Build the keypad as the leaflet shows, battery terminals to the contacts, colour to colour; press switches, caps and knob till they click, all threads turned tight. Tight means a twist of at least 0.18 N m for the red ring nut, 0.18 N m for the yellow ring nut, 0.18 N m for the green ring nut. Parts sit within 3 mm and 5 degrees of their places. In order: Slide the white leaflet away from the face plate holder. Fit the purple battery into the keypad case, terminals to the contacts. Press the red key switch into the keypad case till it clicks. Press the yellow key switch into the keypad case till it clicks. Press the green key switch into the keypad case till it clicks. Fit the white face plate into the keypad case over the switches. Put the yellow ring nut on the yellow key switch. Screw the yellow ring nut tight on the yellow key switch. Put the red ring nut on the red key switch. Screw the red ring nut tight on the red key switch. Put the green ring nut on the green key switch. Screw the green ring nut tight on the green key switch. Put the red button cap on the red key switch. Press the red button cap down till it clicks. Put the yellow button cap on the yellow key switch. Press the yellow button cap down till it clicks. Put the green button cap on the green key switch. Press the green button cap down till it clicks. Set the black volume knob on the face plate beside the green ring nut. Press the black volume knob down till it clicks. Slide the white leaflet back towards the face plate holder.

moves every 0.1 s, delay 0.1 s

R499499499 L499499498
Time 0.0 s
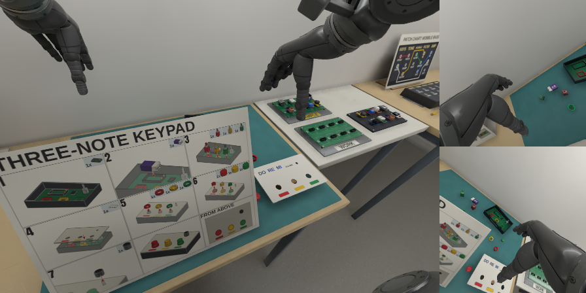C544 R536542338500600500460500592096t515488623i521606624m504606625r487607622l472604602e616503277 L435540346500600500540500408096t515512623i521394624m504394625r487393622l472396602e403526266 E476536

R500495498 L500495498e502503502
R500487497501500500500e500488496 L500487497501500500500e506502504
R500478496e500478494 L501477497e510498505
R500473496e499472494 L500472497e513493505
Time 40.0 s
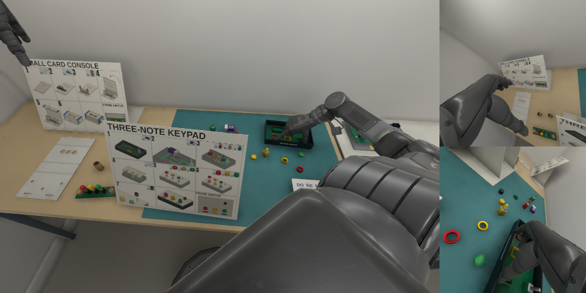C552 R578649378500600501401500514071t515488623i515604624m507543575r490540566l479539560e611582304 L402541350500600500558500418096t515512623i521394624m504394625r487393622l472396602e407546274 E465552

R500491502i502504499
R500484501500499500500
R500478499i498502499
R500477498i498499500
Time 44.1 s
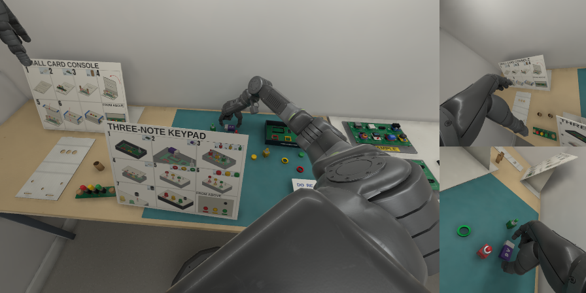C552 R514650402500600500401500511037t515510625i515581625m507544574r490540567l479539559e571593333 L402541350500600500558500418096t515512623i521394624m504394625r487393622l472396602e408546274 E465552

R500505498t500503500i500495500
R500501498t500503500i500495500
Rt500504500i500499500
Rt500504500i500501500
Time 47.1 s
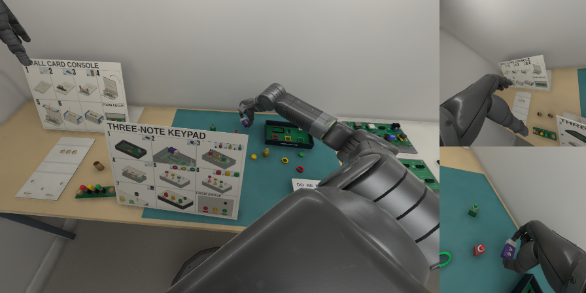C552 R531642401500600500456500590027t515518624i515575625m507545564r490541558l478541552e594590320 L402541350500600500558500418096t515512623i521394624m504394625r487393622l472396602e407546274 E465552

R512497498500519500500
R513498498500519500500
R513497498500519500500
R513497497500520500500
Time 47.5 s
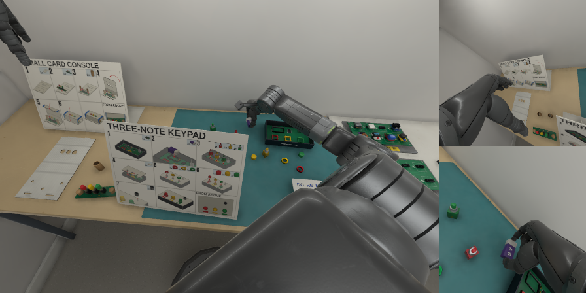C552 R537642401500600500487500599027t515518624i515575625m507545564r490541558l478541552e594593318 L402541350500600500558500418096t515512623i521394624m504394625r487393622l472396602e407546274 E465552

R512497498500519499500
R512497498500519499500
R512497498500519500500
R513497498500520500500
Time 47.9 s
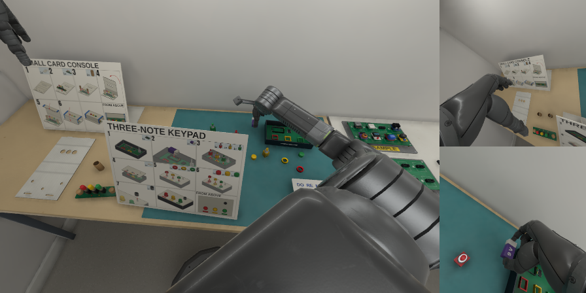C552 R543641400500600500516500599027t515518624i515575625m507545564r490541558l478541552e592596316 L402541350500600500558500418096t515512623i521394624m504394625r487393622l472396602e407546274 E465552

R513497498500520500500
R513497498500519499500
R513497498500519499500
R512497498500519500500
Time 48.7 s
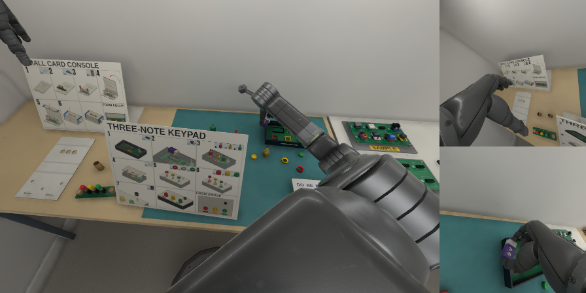C552 R554640400500600500566500575027t515518624i515575625m507545564r490541558l478541552e585601317 L402541350500600500558500418096t515512623i521394624m504394625r487393622l472396602e407546274 E465552

R512498498500519500500
R513498498500520500500
R513498498500520500500
R513498498500519500500e492499506
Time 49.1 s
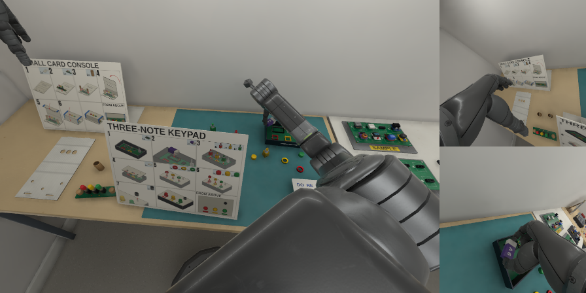C552 R559640399500600500585500553027t515518624i515575625m507545564r490542558l478541552e580603319 L402541350500600500558500418096t515512623i521394624m504394625r487393622l472396602e407546274 E465552

R513499498500519499500
R513500497500519499500
R512501498500519500500
R512502498500519500500
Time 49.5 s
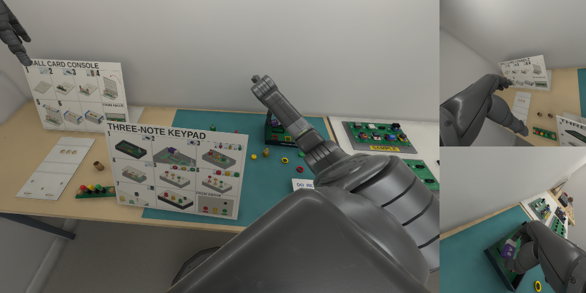C552 R565640399500600500596500527027t515518624i515575625m507545564r490542558l478541552e576603321 L402541350500600500558500418096t515512623i521394624m504394625r487393622l472396602e407546274 E465552

R511503498500519500500
R510505498500519500500
R507506498500517499500
R504505499501513499500
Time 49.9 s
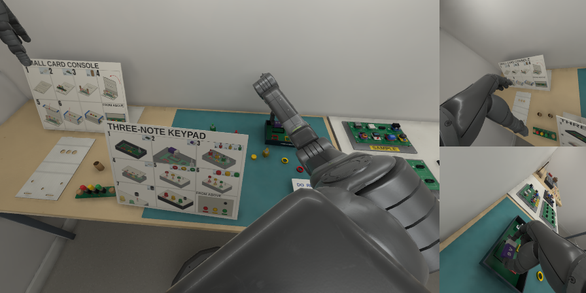C552 R569643399500600500600500500027t515518624i515575625m507545564r490542558l478541552e571603324 L402541350500600500558500418096t515512623i521394624m504394625r487393622l472396602e407546274 E465552

R501504498501509500500
R501502498500506500500
hold
hold
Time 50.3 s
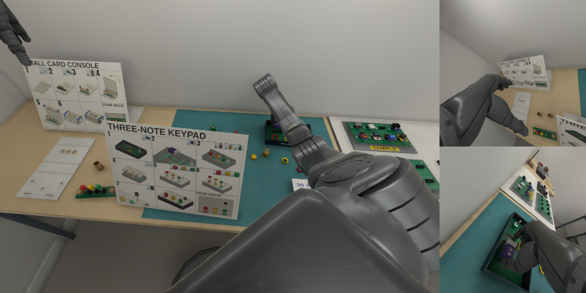C552 R570645398500600500599500487027t515518624i515575625m507545564r490542558l478541552e568603326 L402541350500600500558500418096t515512623i521394624m504394625r487393622l472396602e408546274 E465552

hold
R499500499
R499502499501501500500
R499503499
R500503499
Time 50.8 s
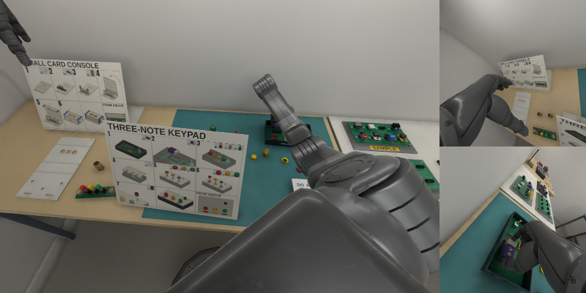C552 R570645398500600500599500487027t515518624i515575625m507545564r490542558l478541552e567603326 L402541350500600500558500418096t515512623i521394624m504394625r487393622l472396602e407546274 E465552

R500503499
R500503499
R500503499
R500503498
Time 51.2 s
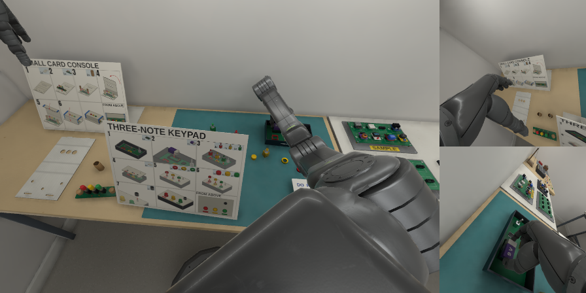C552 R570648399500600500599500486027t515518624i515575625m507545564r490542558l478541552e566604326 L402541350500600500558500418096t515512623i521394624m504394625r487393622l472396602e407546274 E465552

R500503498
R500503499
R500498499
hold
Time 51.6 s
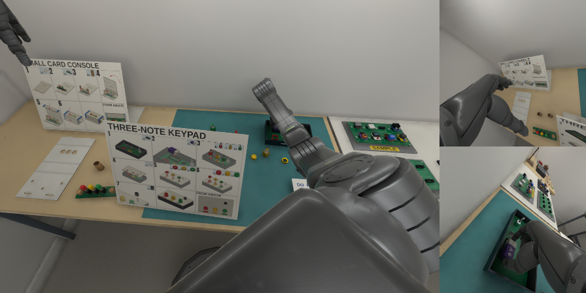C552 R570649399501600500599500486027t515517624i515574625m507545564r490542558l478541552e566604326 L402541350500600500558500418096t515512623i521394624m504394625r487393622l472396602e408546274 E465552

hold
R500499499
hold
hold
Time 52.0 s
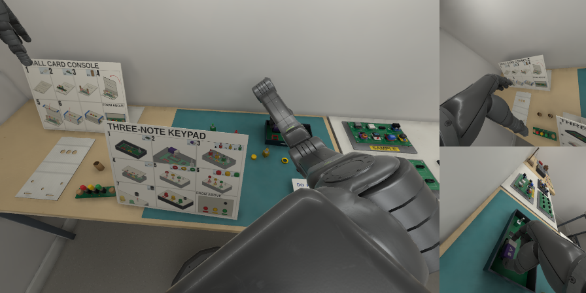C552 R570649398500600500599500486027t515517624i515574625m507545564r490542558l478541552e566604326 L402541350500600500558500418096t515512623i521394624m504394625r487393622l472396602e408546274 E465552

R500498499
R500496499
R500493499
R500490499
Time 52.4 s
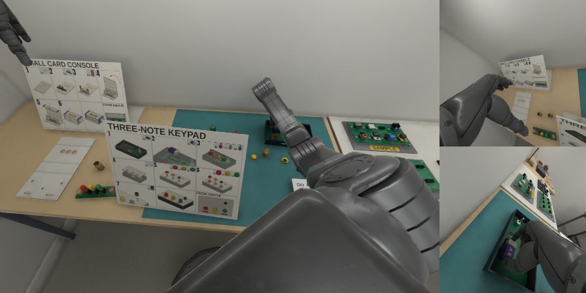C552 R570649399500600500599500486027t515517624i515575625m507545564r490542558l478541552e566604326 L402541350500600500558500418096t515512623i521394624m504394625r487393622l472396602e408546274 E465552

R499490499
R499492499
R500494498
hold
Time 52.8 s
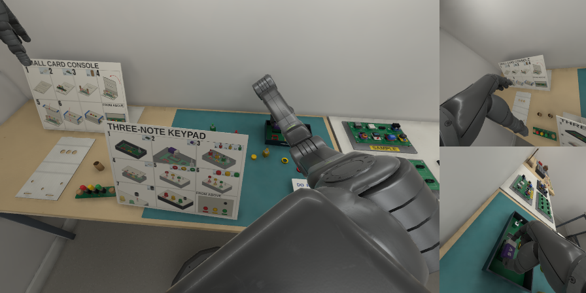C552 R570646399500600501599500486027t515517624i515575625m507545564r490542558l478541552e567603326 L402541350500600500558500418096t515512623i521394624m504394625r487393622l472396602e407546274 E465552

R500498499
hold
hold
R499499498
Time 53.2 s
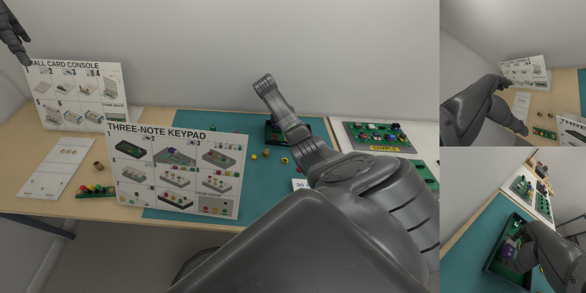C552 R570645399500600500599500486027t515517624i515575625m507545564r490542558l478541552e567603326 L402541350500600500558500418096t515512623i521394624m504394625r487393622l472396602e407546274 E465552

R499501498
R499503498500501501500
R500504498
R500503498
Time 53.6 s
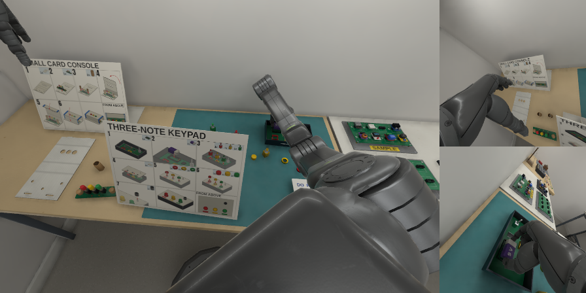C552 R570647398500600500599500486027t515517624i515575625m507545564r490542558l478541552e567603326 L402541350500600500558500418096t515512623i521394624m504394625r487393622l472396602e407546274 E465552

R500503498
R500503499
R500504499
R500504499
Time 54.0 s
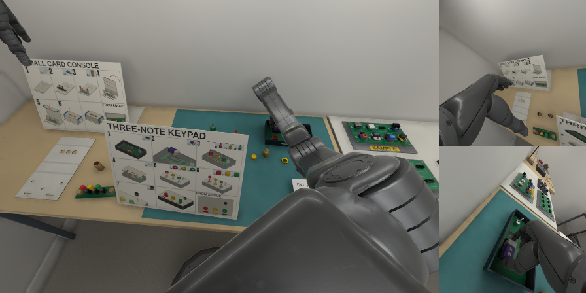C552 R570649398499600500599501486027t515517624i515575625m507545564r490542558l478541552e566604325 L402541350500600500558500418096t515512623i521394624m504394625r487393622l472396602e407546274 E465552

R500504499
R500498499
hold
hold
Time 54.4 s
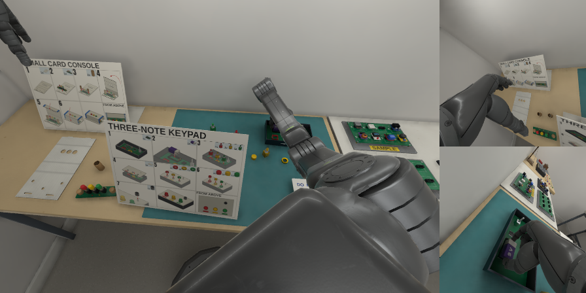C552 R570649399500600500599500486027t515517624i515574625m507545564r490542558l478541552e566604326 L402541350500600500558500418096t515512623i521394624m504394625r487393622l472396602e408546274 E465552

hold
hold
hold
R500499499500499500500t500505500i501495500r500501500
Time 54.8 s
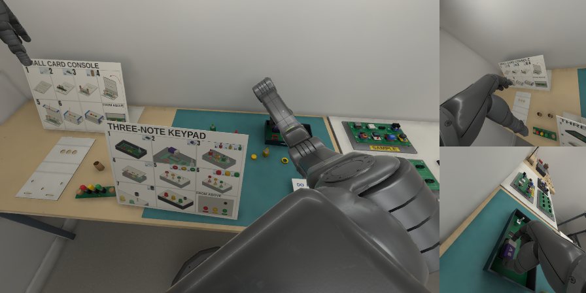C552 R570649398500600500599500486027t515517624i515574625m507545564r490542558l478541552e566604326 L402541350500600500558500418096t515512623i521394624m504394625r487393622l472396602e408546274 E465552

Rt500501500i500499500r500501500
R499498499t500499500i500501500r500499500
R499496499500501500500t500499500i500502500r500499500
R500488499t500498500i500502500
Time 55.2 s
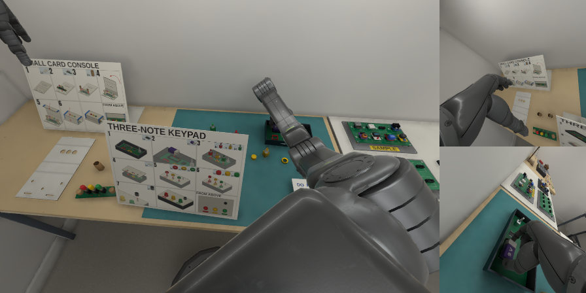C552 R570649398500600500599500486029t515516624i515576625m507545564r490541558l478541552e566604326 L402541350500600500558500418096t515512623i521394624m504394625r487393622l472396602e408546274 E465552

R500480499500499500500
R497479498500492500500t500499500i500502500m500499503r500500502l500499502
R493485497500486500500m500500506r500499504l501498503
R491490496500482500500m500499507l500499502
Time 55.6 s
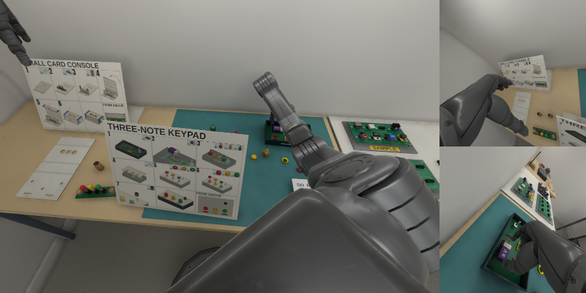C552 R569642398500600500600500493031t515515624i515578625m507544566r490541559l478541553e568603326 L402541350500600500558500418096t515512623i521394624m504394625r487393622l472396602e408546274 E465552

R490493496500481500500t500501500m500500506l501498503
R489495496500481500500m500500504r500500502l501498503
R488496496500481500500
R487496497500481500500m500500502r500500502l500500502
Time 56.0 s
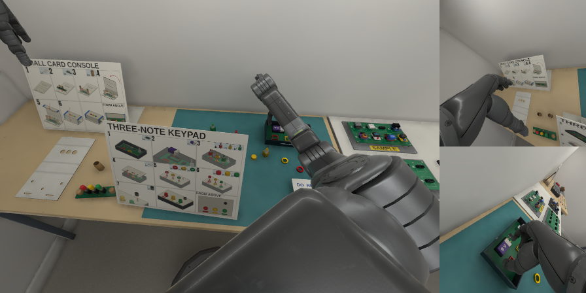C552 R565640397500600500599500517031t515515624i515578625m507544573r490540562l479538556e573605322 L402541350500600500558500418096t515512623i521394624m504394625r487393622l472396602e407546274 E465552

R488496497500481500500r500500502
R488496496500481500500e515497493
R488496496501481500500r500500502l500501501
R488496496501481500500
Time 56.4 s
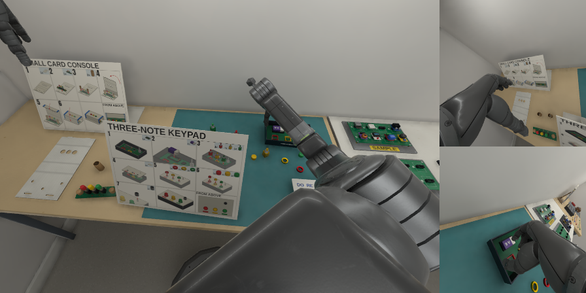C552 R560639396500600500589500546031t515515624i515578625m507544574r491540565l479538558e578605319 L402541350500600500558500418096t515512623i521394624m504394625r487393622l472396602e408546274 E465552

R488497496500481500500l500501501
R488497497500481500500l500500501
R488497497500481501500
R488497496500481501500
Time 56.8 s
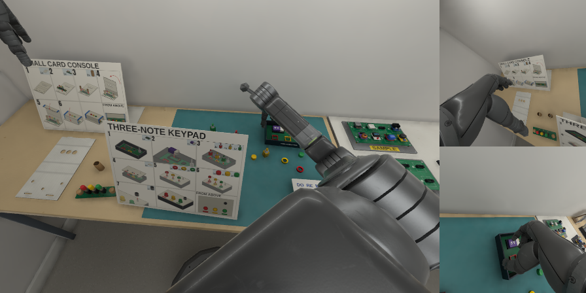C552 R555638395500600500572500569031t515515624i515578625m507544574r491540566l479539559e583603316 L402541350500600500558500418096t515512623i521394624m504394625r487393622l472396602e407546274 E465552

R488497496500482500500
R488497497500481500500
R488497497500481500500
R488497497500481500500
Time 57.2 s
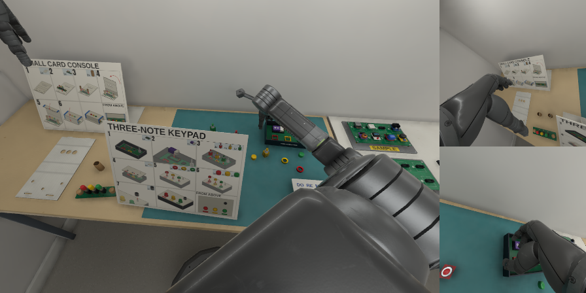C552 R549638394500600500550500587031t515515624i515578625m507544574r491540566l479539560e588602314 L402541350500600500558500418096t515512623i521394624m504394625r487393622l472396602e407546274 E465552

R488497496500481500500e513491498
R488497496500481501500e513490498
R488497496500482501500e511491498
R488497497501482500500
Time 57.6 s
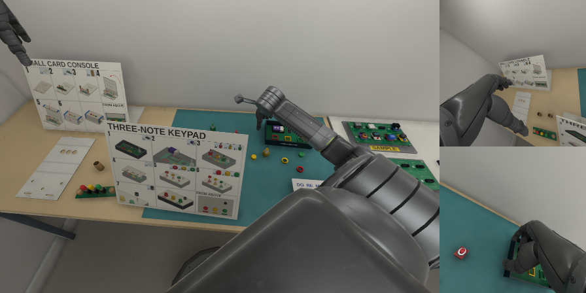C552 R544637393500600499524501597031t515515624i515578625m507544574r491540566l479539560e593598313 L402541350500600500558500418096t515512623i521394624m504394625r487393622l472396602e407546274 E465552

R488497496501481500500
R488497496500481500500
R488496497500481500500
R488497497500481500500
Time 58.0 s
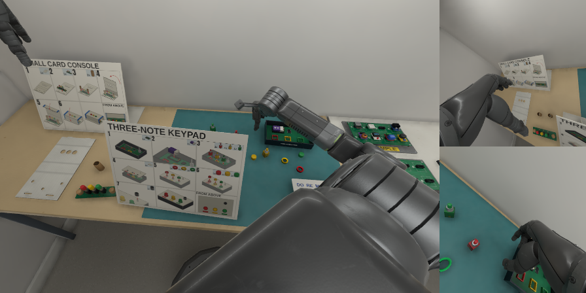C552 R539637392500600500497500600031t515515624i515578625m507544574r491540566l479539560e597595313 L402541350500600500558500418096t515512623i521394624m504394625r487393622l472396602e407546274 E465552

R488497496500481501500
R488498496500481501500
R488498496500481500500
R488497497500481500500
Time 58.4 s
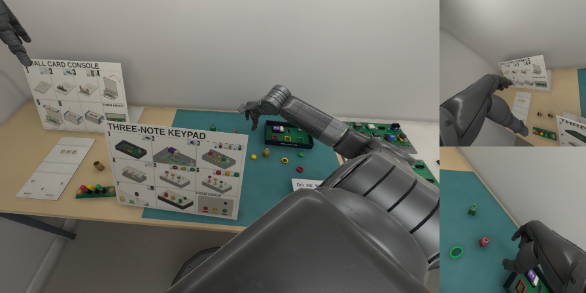C552 R534636391500600500469500595031t515515624i515578625m507544574r491540566l479539560e599591314 L402541350500600500558500418096t515512623i521394624m504394625r487393622l472396602e407546274 E465552

R488497497500481500500
R488498496500482500500
R488498496500481501500
R488499496500481501500
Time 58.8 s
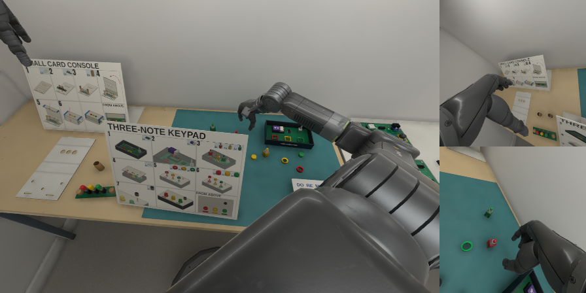C552 R529636390500600500444500583031t515515624i515578625m507544574r491540566l479539560e600587316 L402541350500600500558500418096t515512623i521394624m504394625r487393622l472396602e407546274 E465552

R488499497500481500500
R488500497500481500500
R488501497501481500500
R489504496501481500500
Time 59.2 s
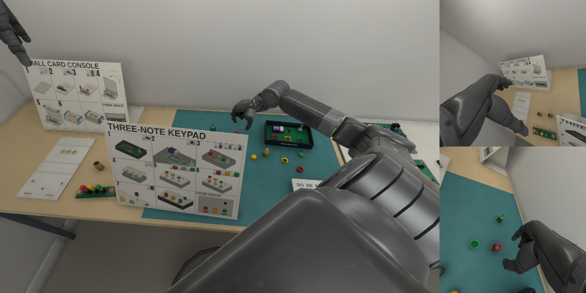C552 R524636390500600500424500564031t515515624i515578625m507544574r491540566l479539560e598585319 L402541350500600500558500418096t515512623i521394624m504394625r487393622l472396602e407546274 E465552

R491506496500482500500
R494506497500484500500
R496505498500487500500
R498504498500491500500
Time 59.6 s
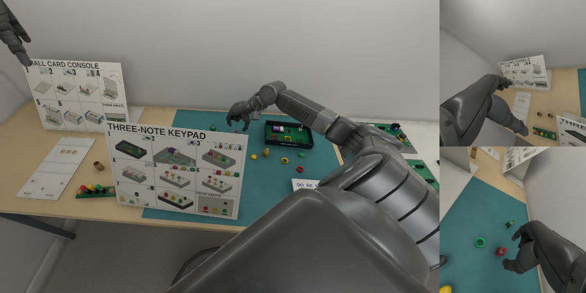C552 R521639389500600500410500543031t515515624i515578625m507544574r491540566l479539560e595587322 L402541350500600500558500418096t515512623i521394624m504394625r487393622l472396602e407546274 E465552

R499502498500494500500
hold
hold
hold
